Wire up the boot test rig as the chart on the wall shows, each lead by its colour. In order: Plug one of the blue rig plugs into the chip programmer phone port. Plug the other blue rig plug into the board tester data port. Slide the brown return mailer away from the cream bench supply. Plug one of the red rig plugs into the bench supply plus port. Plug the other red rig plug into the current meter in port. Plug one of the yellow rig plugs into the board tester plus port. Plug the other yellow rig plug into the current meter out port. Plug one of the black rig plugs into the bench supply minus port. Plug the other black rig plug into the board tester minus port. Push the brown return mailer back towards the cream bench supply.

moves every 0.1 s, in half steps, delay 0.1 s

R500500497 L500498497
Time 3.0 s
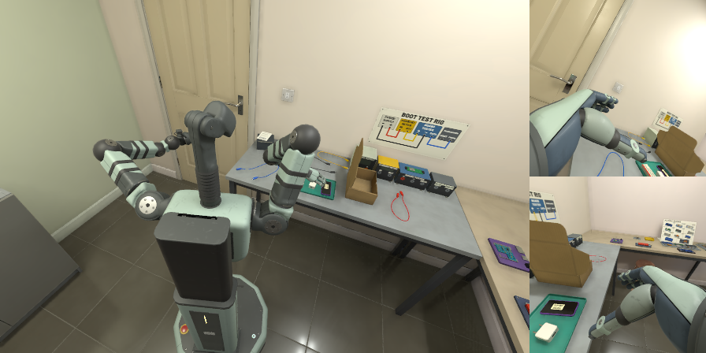C540 R571665444541573555581498442080t513490603i518589604m503590605r489590602e538587392 L446643497599504487486526404081t513510603i518411604m503411605r489410602e359630426

R500496497 L500496497
R502488499e500490503 L500486497e503490503
R502474499e501476504 L502474499e503476503
R500464497e500464506 L503464497e503464503
R500456497e500458500 L502456496e501458502
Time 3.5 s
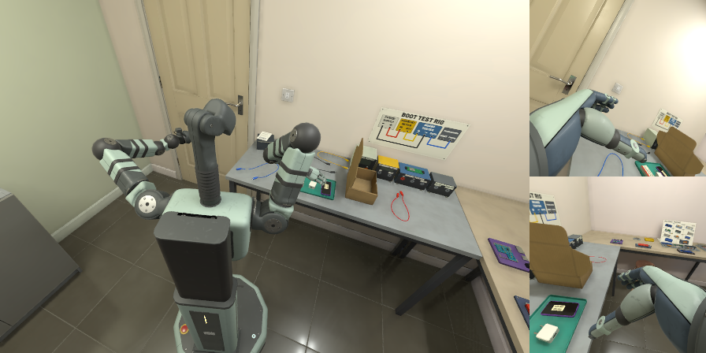C540 R571661444541573555581498442080t513490603i518589604m503590605r489590602e538583392 L446639497599504487486526404081t513510603i518411604m503411605r489410602e359626426

R500446497e500456494 L500444497e502454499
R502450496e500458497 L500448497e500456500
R502454499e498456501 L500454497e501458502
R502460499e498458504 L500458497e503458503
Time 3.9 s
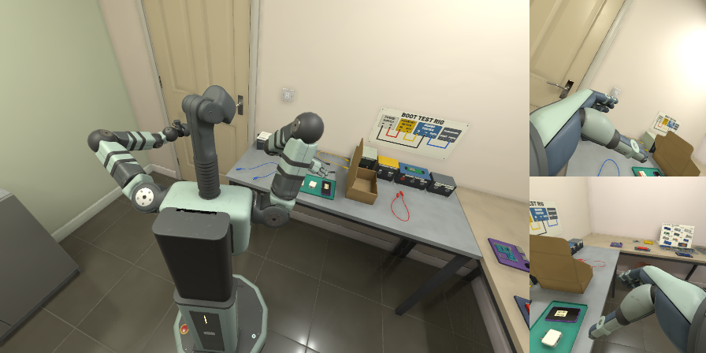C540 R571651443541573555581498442080t513490603i518589604m503590605r489590602e538573391 L446629497599504487486526404081t513510603i518411604m503411605r489410602e359616425

R502458499e501460504 L502458499e503458503
R500460497e501458504 L502458499e503458503
R500458497e500458503 L502456496e503458503
R500460497e498460504 L500458497e501460502
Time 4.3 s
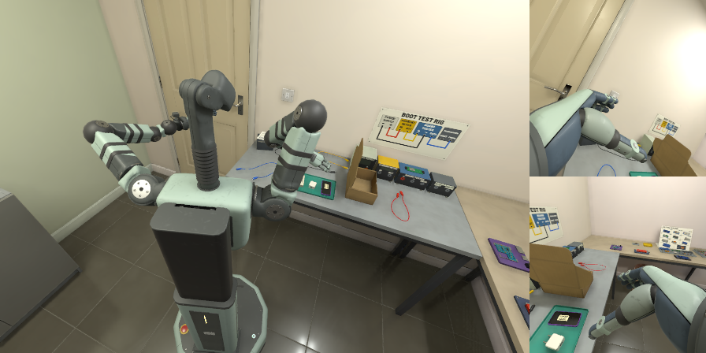C540 R571642444541573555581498442080t513490603i518589604m503590605r489590602e538565391 L446621497599504487486526404081t513510603i518411604m503411605r489410602e359607425

R500456497e501460502 L500456497e501460502
R502456496e503460503 L500456497e501460502
R503458497e500458503 L503456497e503458503
R502460499e497458505 L503458497e501460504
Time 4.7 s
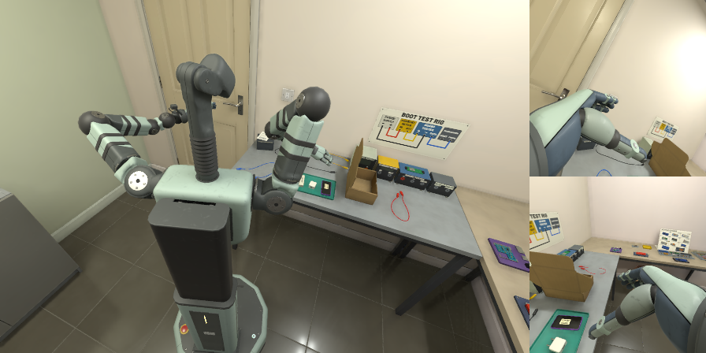C540 R571633444541573555581498442080t513490603i518589604m503590605r489590602e538556391 L446612497599504487486526404081t513510603i518411604m503411605r489410602e359599425

R500460497e497458505 L500458497e503460503
R500456497e500458503 L500456497e501458502
R500456497e500458503 L500456497e503458503
R502458499e500458506 L502458496e503460503
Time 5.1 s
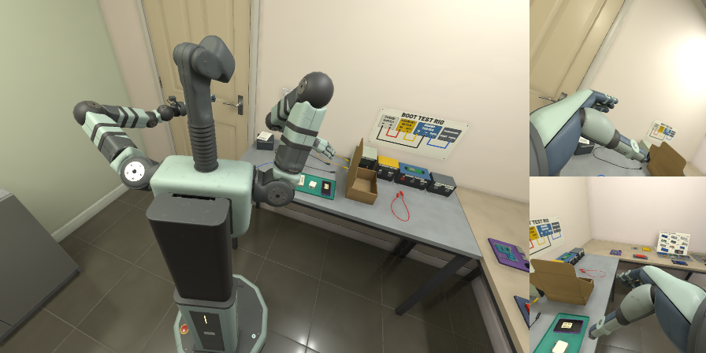C540 R571624444541573555581498442080t513490603i518589604m503590605r489590602e538547391 L446603497599504487486526404081t513510603i518411604m503411605r489410602e359590425

R502466499e499460511 L500464497e502462506
R502478496e502468514 L502476499e502470506
R502490496 L502490499
hold
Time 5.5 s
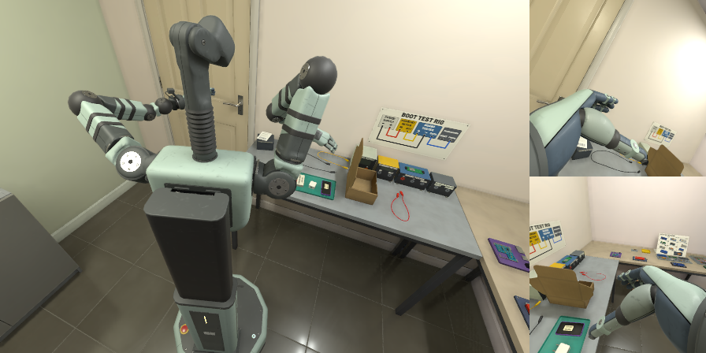C540 R571618443541573555581498442080t513490603i518589604m503590605r489590602e538541393 L446597497599504487486526404081t513510603i518411604m503411605r489410602e359584426

hold
hold
R500498497
hold
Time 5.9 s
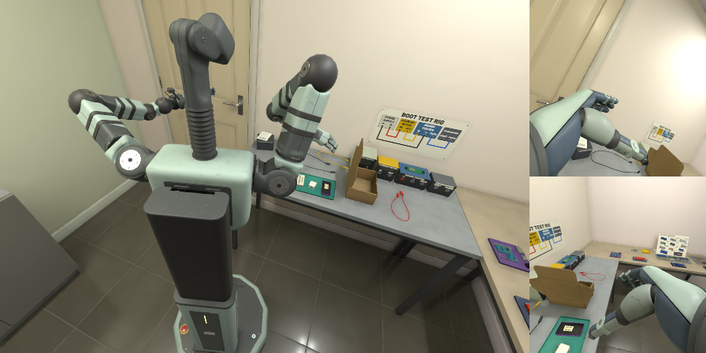C540 R571618444541573555581498442080t513490603i518589604m503590605r489590602e538541392 L446597497599504487486526404081t513510603i518411604m503411605r489410602e359584426

Ri499500500m500496500r500499500
Ri498500500m500476497r500485501
Ri496500500m501455480r501459492
Ri496500500m502455466r502447467
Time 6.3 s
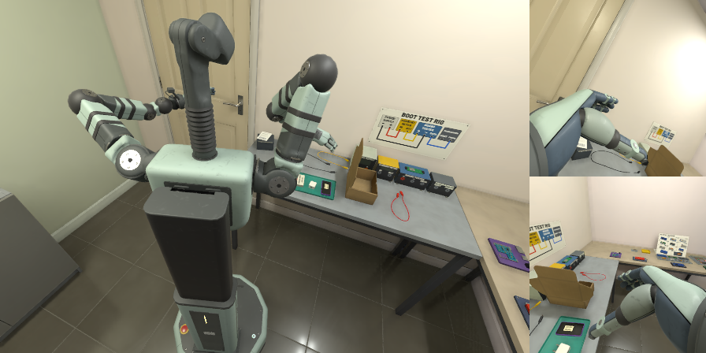C540 R571618444541573555581498442074t513490603i516589604m504565601r490572603e538541392 L446597497599504487486526404081t513510603i518411604m503411605r489410602e359584426

Rm501472462r502462457
Rr502483465
hold
Rm500499496r500499494
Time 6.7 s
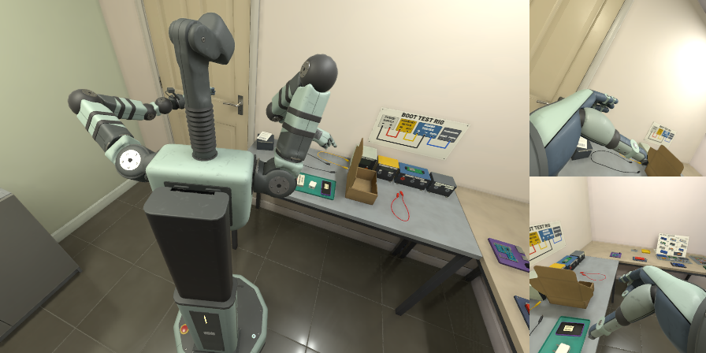C540 R571618444541573555581498442060t513489603i513588604m505537564r492533560e538541392 L446597497599504487486526404081t513510603i518411604m503411605r489410602e359584426

Rt500501500i500498500r500501496
R500506503500496500500t500504501i500495501
R498514510500492500500t500508501i500492501e489500512
R495526522498484501500t500510501i500492500e476500521
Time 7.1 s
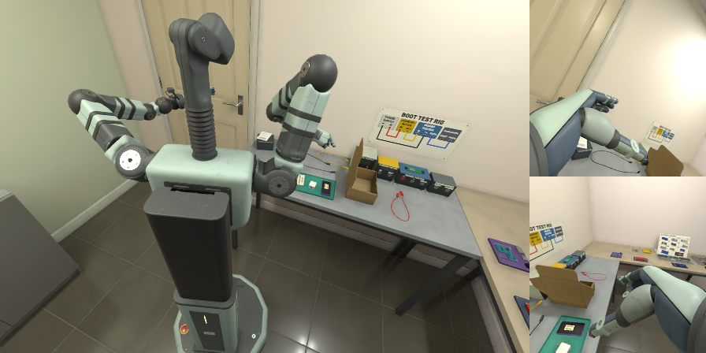C540 R571620445540573556583498444052t513493604i513580607m505536562r492534556e537541393 L446597497599504487486526404081t513510603i518411604m503411605r489410602e359584426

R490538535498476501500t500511501i500494499e479504531
R487550546498468501500t500511500
R486560551497464503500t500511500i500496499
R487564556497462503500t500510500i500493500
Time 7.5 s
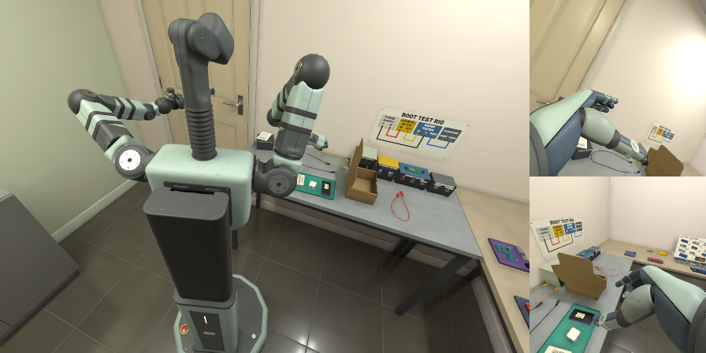C540 R568630454527574561593498463035t513507605i513573606m505536562r492534556e536543402 L446597497599504487486526404081t513510603i518411604m503411605r489410602e359584426

R487564556498460501500t500510500i500490500
R486562554498460501500t500509500i500489500
R485558553497460500500t500509500i500490500
R483550551497462500500t500508498i500490498r500500499
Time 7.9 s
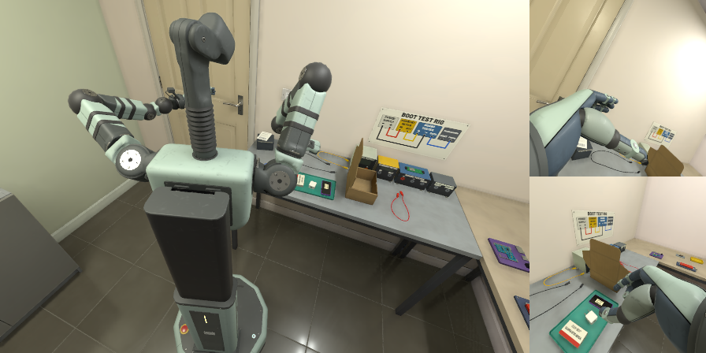C540 R564643467508576564600498491018t513518605i513561606m505536562r492534556e542551413 L446597497599504487486526404081t513510603i518411604m503411605r489410602e359584426

R482540547497462500500t500499500i500498500
R480524541497462500500t499500500i499499500
R477512535497462500500t500506499i500493499
R475502532497460500500t502523493i503478492m500500498r500500498e563520472
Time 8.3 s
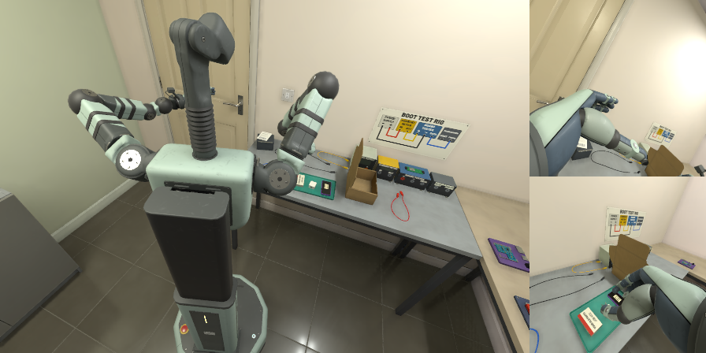C540 R559650476490578562598498518013t513521604i513556605m505536562r492534555e552556414 L446597497599504487486526404081t513510603i518411604m503411605r489410602e359584426

R474498528499460498500t500501500i500500499m500500501r500500501
R474496528497460497500i499508502m500500501r500500501
R474498528497460497500t499488503
R472498532496460498500
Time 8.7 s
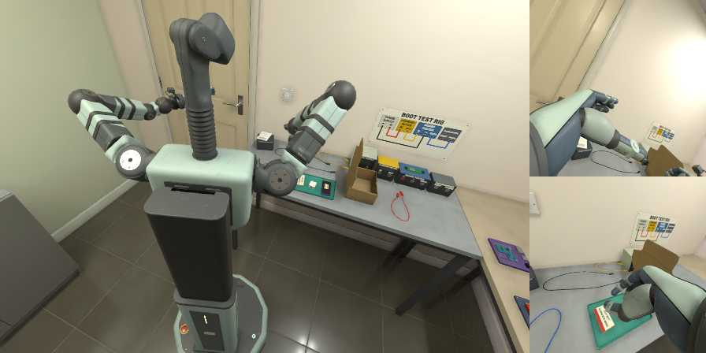C540 R553650483474579556589497545010t513523604i513555605m505536563r492534555e563560407 L446597497599504487486526404081t513510603i518411604m503411605r489410602e359584426

R474498531496460498500
R472498529497460497500i500501500
R472498529497460497500
R472498529497460497500
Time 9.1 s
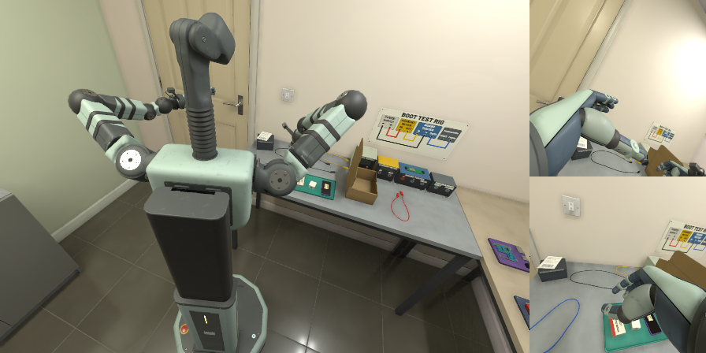C540 R547650489461581545573498568013t513521604i513557605m505536563r492534556e570565404 L446597497599504487486526404081t513510603i518411604m503411605r489410602e359584426

R471498530497460497500
R471498530496460498500
R471498530496462498500
R471498530497462497500
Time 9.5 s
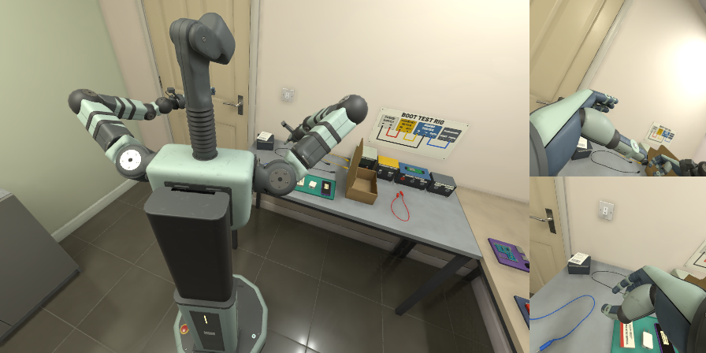C540 R540650496452582530551499586013t513521604i513557605m505536563r492534556e571568407 L446597497599504487486526404081t513510603i518411604m503411605r489410602e359584426

R468500530499462498500
R468510527499460498500
R468522525497462497500
R464544520497462497500
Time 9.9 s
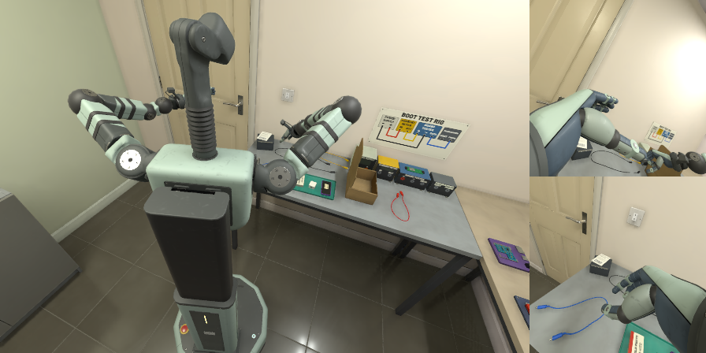C540 R534652501447584514525500597013t513521604i513557605m505536563r492534556e569572414 L446597497599504487486526404081t513510603i518411604m503411605r489410602e359584426

R462564514499462498500
R460586508500460497500
R460596505500462497500
R457604502500462497500
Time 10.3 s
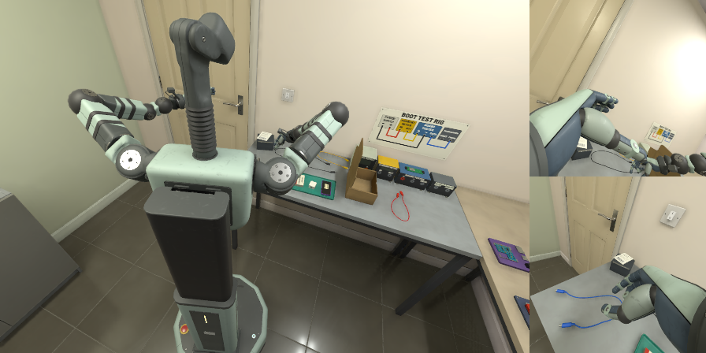C540 R526669504447585498497501600013t513521604i513557605m505536563r492534556e565584426 L446597497599504487486526404081t513510603i518411604m503411605r489410602e359584426

R459602501500462497500
R459602501500464497500
R457600502500464497500
R463594500500470497500
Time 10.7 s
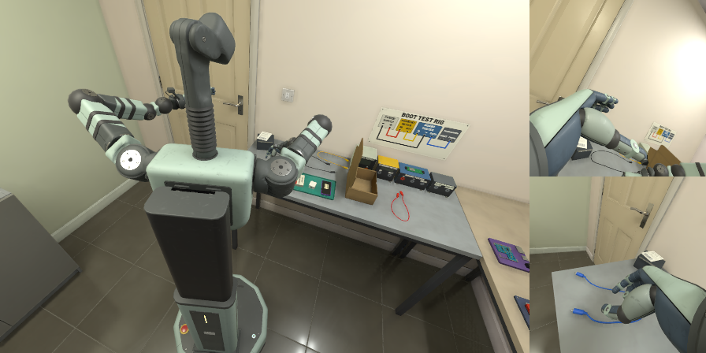C540 R517690504451586484470501596013t513521604i513557605m505536563r492534556e557602437 L446597497599504487486526404081t513510603i518411604m503411605r489410602e359584426

R470586499500474497500
R483570499502484499500
R490554498502492499500
R496536498
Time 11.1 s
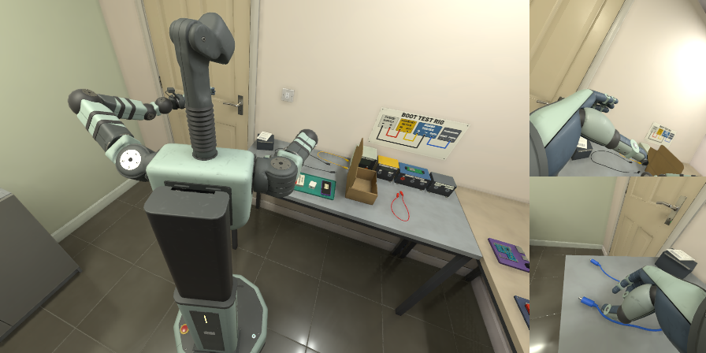C540 R513706504455587477458502591013t513521604i513557605m505536563r492534556e551618441 L446597497599504487486526404081t513510603i518411604m503411605r489410602e359584426

R499518498
R500506497
hold
hold
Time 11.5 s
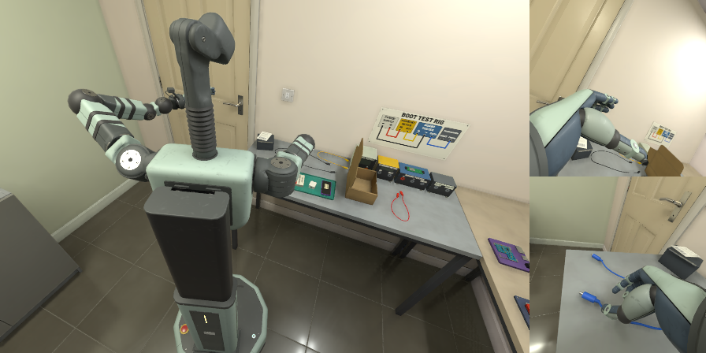C540 R513709505455587478458502591013t513521604i513557605m505536563r492534556e550621441 L446597497599504487486526404081t513510603i518411604m503411605r489410602e359584426

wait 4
R502498496
R502496496
hold
hold
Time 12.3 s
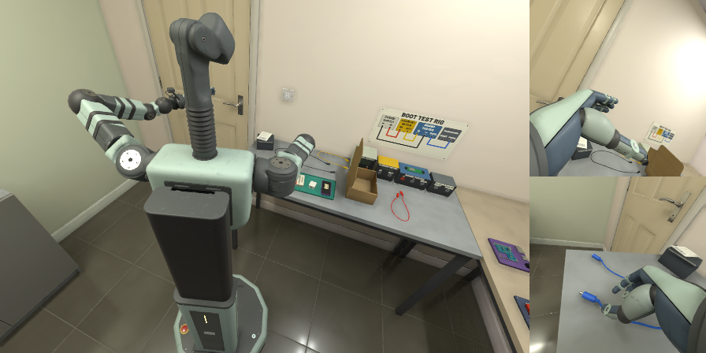C540 R513709504455587478458502591013t513521604i513557605m505536563r492534556e550621441 L446597497599504487486526404081t513510603i518411604m503411605r489410602e359584426

hold
R495502494500496500500
R487506490500494500500
R473510487500490500500
R466514485500488500500
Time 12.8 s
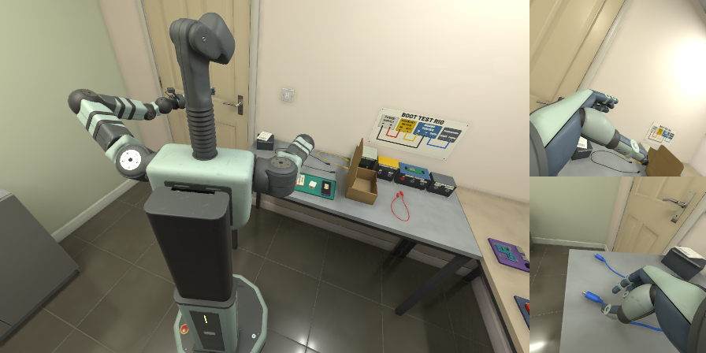C540 R510710503456587476454502589013t513521604i513557605m505536563r492534556e549622441 L446597497599504487486526404081t513510603i518411604m503411605r489410602e359584426

R466516485500490500500
R474516485500492500500
R484512490
R492508494
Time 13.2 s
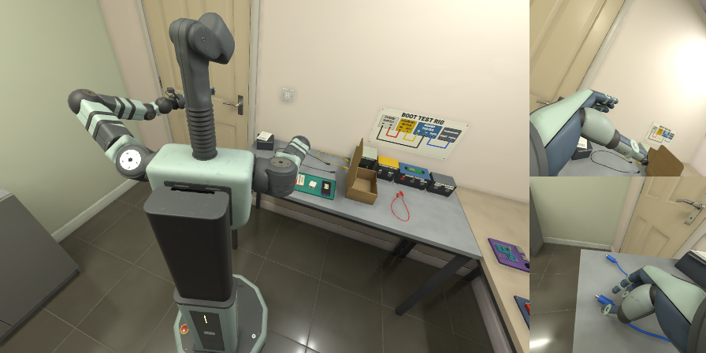C540 R504714501458587473449502586013t513521604i513557605m505536563r492534556e545625442 L446597497599504487486526404081t513510603i518411604m503411605r489410602e359584426

hold
hold
hold
R502500496
R502504496
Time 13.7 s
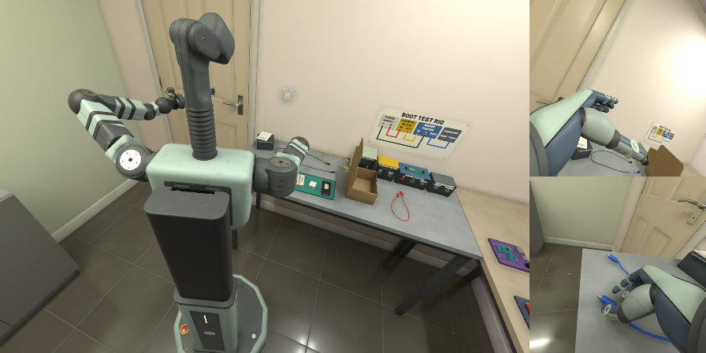C540 R504714501458587473449502586013t513521604i513557605m505536563r492534556e545625442 L446597497599504487486526404081t513510603i518411604m503411605r489410602e359584426

R500508497
R500508497
R500508497
R500506497
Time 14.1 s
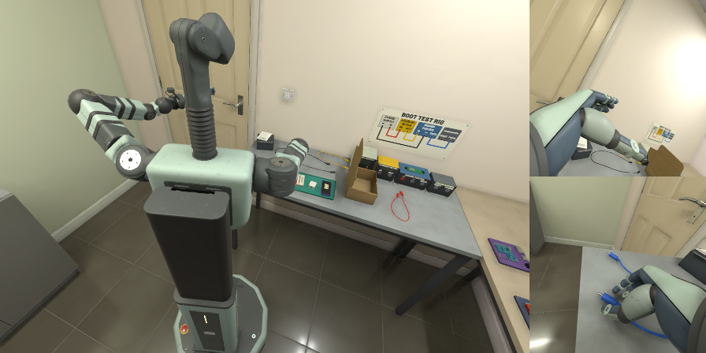C540 R504716501458587473449502586013t513521604i513557605m505536563r492534556e545627442 L446597497599504487486526404081t513510603i518411604m503411605r489410602e359584426

R500508497
R500508497
R500508497
R500508497
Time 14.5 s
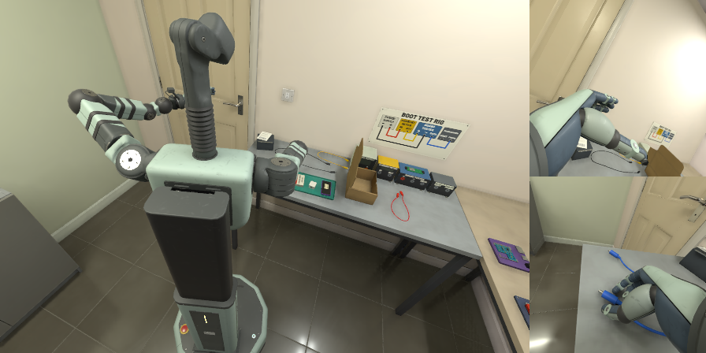C540 R504718501458587473449502586013t513520604i513557605m505536563r492534556e544630442 L446597497599504487486526404081t513510603i518411604m503411605r489410602e359584426

R500498497
Rt499501500
R500498497i499501500
hold
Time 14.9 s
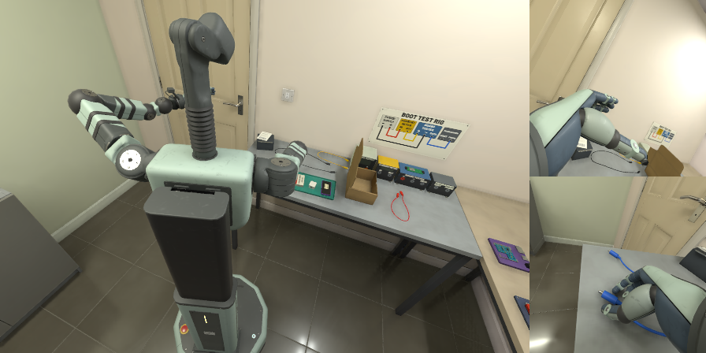C540 R504718501458587473449502586013t513521604i513557605m505536563r492534556e544630442 L446597498599504487486526404081t513510603i518411604m503411605r489410602e359584426

hold
hold
Rt500502500i500498500
R500500497t500505500i500495500
R500502497
